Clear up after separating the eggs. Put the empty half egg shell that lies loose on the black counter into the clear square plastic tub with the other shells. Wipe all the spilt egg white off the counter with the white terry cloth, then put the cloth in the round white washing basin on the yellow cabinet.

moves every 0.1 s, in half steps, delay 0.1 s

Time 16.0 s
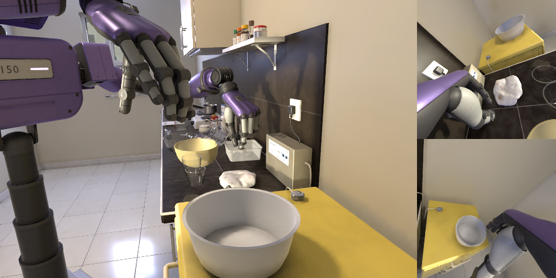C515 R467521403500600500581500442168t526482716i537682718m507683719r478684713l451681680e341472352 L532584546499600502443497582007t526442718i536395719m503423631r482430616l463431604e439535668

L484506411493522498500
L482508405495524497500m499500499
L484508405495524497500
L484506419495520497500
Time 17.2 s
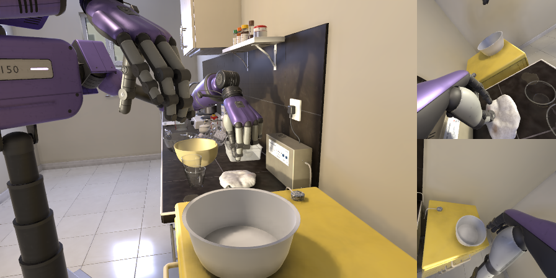C515 R467520403500600500581500442168t526482716i537682718m507683719r478684713l451681680e341472352 L527587516500600500467500594007t526442718i537395720m503423630r482430616l463432604e451551643

L499498502t500513503i501483504m497501509r500501504
Lt500539505i504463505m502486544r500504529l502504518
Lt501555501i506445501m500447576r496468578l500492558
Lt501553496i504446495m492410570r492408588l493441581
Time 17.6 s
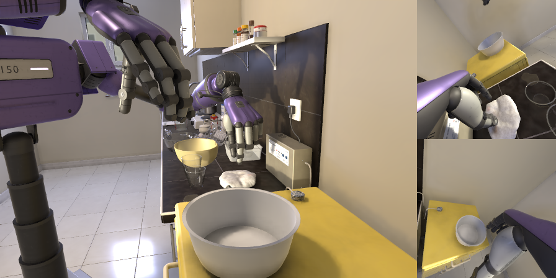C515 R467520403500600500581500442168t526482716i537682718m507683719r478684713l451681680e341472352 L527587516500600500467500594053t526471723i540366725m510417665r482435639l464436618e451551643

Lt500538494i500463494m491426536r492392555l484393553
Li497482496m500458508r500426512l488410514
Li497494498m504477500r504472498l499460493
Li498499500m502486500r503491498l501484492
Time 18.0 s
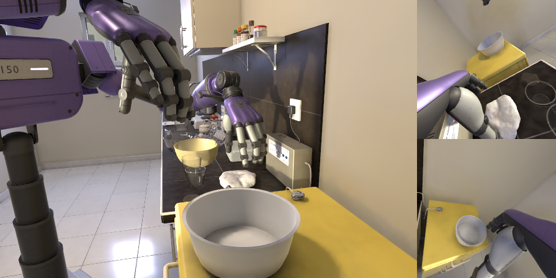C515 R467520403500600500581500442168t526482716i537682718m507683719r478684713l451681680e341472352 L527587516500600500467500594168t526518716i541318719m499329719r476323714l450331686e451551642

Li498499500m502492500r502496499
Li498500500m500498500
hold
Lr500499500
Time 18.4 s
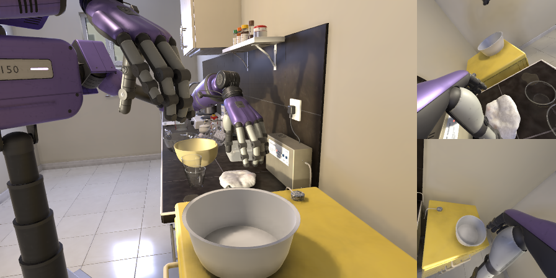C515 R467520403500600500581500442168t526482716i537682718m507683719r478684713l451681680e341472352 L527587516500600500467500594168t526519716i538320719m502317719r478317713l451320680e451551643

Li499497499
Lt500494502i499500500m501502500r500502500l500501500
L499510502t500484502i499509500m501510500r500511500l500507504
L499526502t500484501i500511500m502512500r500512500l500507504
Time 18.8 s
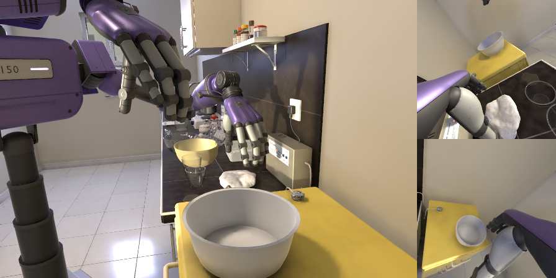C515 R467520403500600500581500442168t526482716i537682718m507683719r478684713l451681680e341472352 L527587516500600500467500594168t526515717i537321719m503319719r478318713l451321681e451551643

L497540505t500489499i500510499m502512500r500512500
L497546505t500491499i500510499m502512500r500512500l501507503
L497544505t500487500i500513500m501512500r500513500l501509504
L497538503t500487500i500513500m501512500r500512500
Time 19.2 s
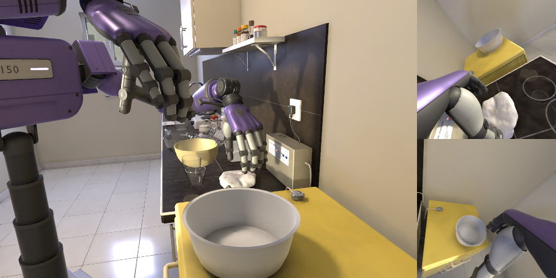C515 R467520403500600500582500442168t526482716i537682718m507683719r478684713l451681680e341472352 L527596516500600500467500594134t526497717i537338719m505336719r478336713l451331686e449553643

L499532502t500494500i500507500m501512500r500511500l500505502
L499528502t500496500i500506500m501505500r500505500l500508503
L499524504m501505500r500504500l500507503
L497524503t500496500i500504500m501500500l500508502
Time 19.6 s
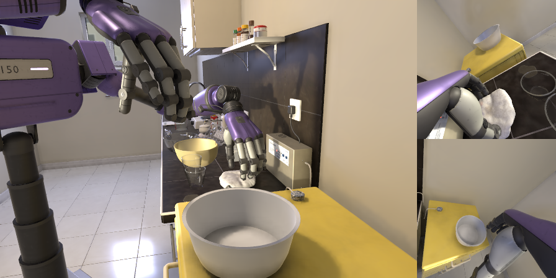C515 R467520403500600500581500442168t526482716i537682718m507683719r478684713l451681680e341472352 L527603516500600500467500594112t526487717i537350719m506348719r478348713l452340690e448556644

L499522502t500500501i500501500m501501500r500501500l500508501
L499520502t500501500m500501500l500502500
L499514502t500501500l501502500
Ll499492497
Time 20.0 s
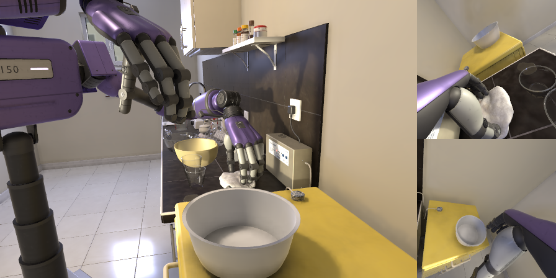C515 R467520403500600500581500442168t526482716i537682718m507683719r478684713l451681680e341472352 L527608516500600500467500594109t526486718i537351719m507350719r478350713l453355694e446558644

Lm500501500
hold
hold
hold
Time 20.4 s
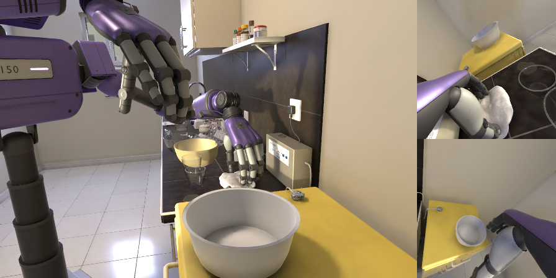C515 R467520403500600500581500442168t526482716i537682718m507683719r478684713l451681680e341472352 L527609516500600500467500594109t526485718i537351719m507351719r478350713l454353694e446558644

Lm501501500
L499498504
hold
hold
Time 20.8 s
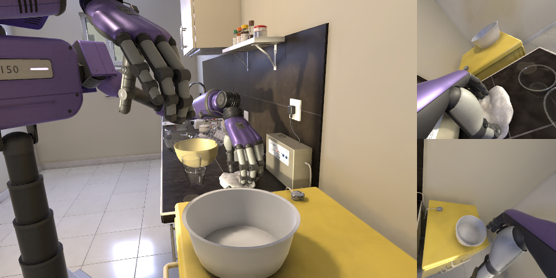C515 R467520403500600500581500442168t526482716i537682718m507683719r478684713l451681680e341472352 L528609517500600500467500594108t526485718i537351719m508351719r478350713l454353694e446558644

hold
L497500503
L497502503m499501501
hold
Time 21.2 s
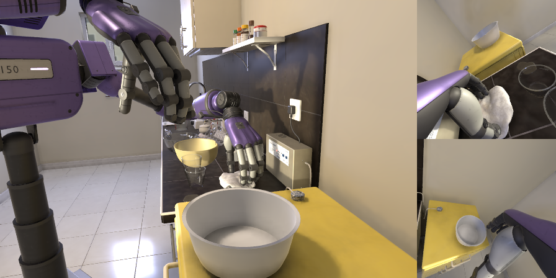C515 R467520403500600500581500442168t526482716i537682718m507683719r478684713l451681680e341472352 L527609517500600500467500594108t526485718i537351719m508351719r478350713l454353694e446558644

Lt500498500i500502500m499502500r500502500l498491498
L499500502t500495500i500506501m500506500r500505500l498494498
L499502504r500505500
Lt500495500i500505500m500505500r500505500
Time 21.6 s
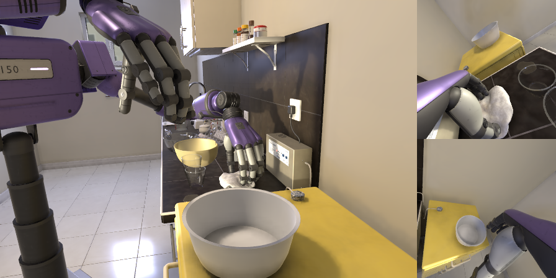C515 R467520403500600500581500442168t526482716i537682718m507683719r478684713l451681680e341472352 L527609517500600500467500594101t526482718i537355720m507355720r478353713l453351693e446558644

Lt500496500i500505500m500505500r500505500l499495498
L499502502t500496500i500505500m500506500r500505500
Lt500496500i500505500m500505500r500505500l498489497
Lt500496500i500506500m500506500r500505500
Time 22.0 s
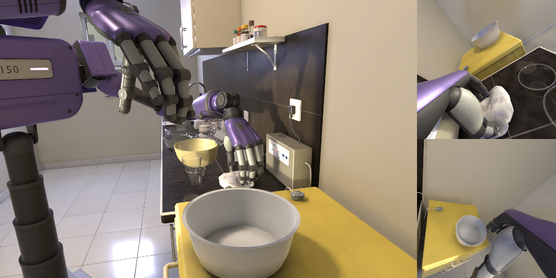C515 R467520403500600500581500442168t526482716i537682718m507683719r478684713l451681680e341472352 L528610517500600499467501594090t527478718i537362720m507361720r478359713l454353694e446558644

L499502502t500496500i500506500m500505500r500505500
Lt500496500i500506500m500505500r500505500
Lt500496500i500506500m500505500r500505500
Lt500496500i500506500m500505500r500505500
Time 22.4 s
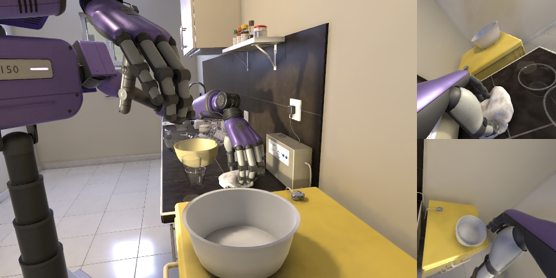C515 R467520403500600500581500442168t526482716i537682718m507683719r478684713l451681680e341472352 L528610517500600499467501594079t527473718i537369720m507367719r478366713l452345692e446558644

L497502505t500496500i500506500m500505500r500505500
L497504505t500496500i500507500m500505500r500505500
Lt499496500i500507500m500505500r500505500
L499502502t499496500i500507500m500505500r500505500
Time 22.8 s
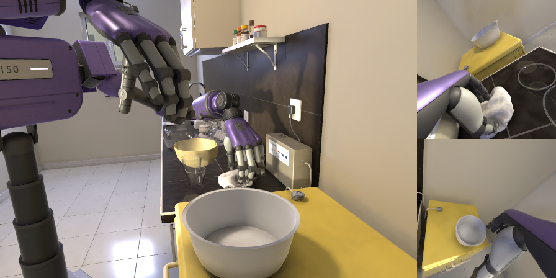C515 R467520403500600500581500442168t526482716i537682718m507683719r478684713l451681680e341472352 L528610517500600499467501594068t527469718i537377720m507373719r478372713l452345692e445558645

Lt500496500i500507500m500504501r500505500
Lt500495500i500507500m500504501r500505500
Li500507499m500505500r500505500
Lt500495500i500508499m500505500r500505500
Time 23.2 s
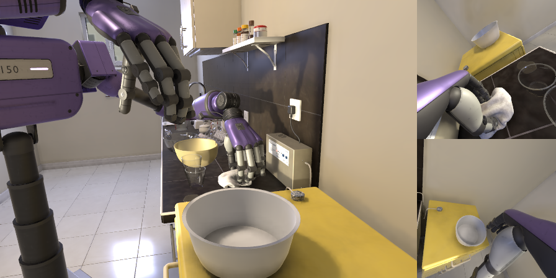C515 R467520403500600500581500442168t526482716i537682718m507683719r478684713l451681680e341472352 L528610517500600499467501594056t526464718i537386720m507379719r478379713l452345692e446558644

Lt500495500i500507500m500505500r500505500
Lt500495500i500505500m500505500r500505500
Lt500494500i500506500m500504501r500505500
Lt500494499i500506499m500504500r500505500
